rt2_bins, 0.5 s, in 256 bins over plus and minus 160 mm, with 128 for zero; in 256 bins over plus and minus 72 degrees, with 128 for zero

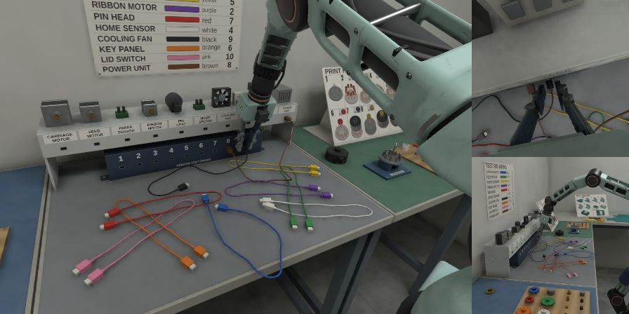R 684 -302 860, 31 -7 -95, -22 -98 0, 26. Base. Camera 87 258 1263, 66 -58 -49, -63 -77 6

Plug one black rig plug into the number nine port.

0 129 129 125 127 121 128 207 128 128 128
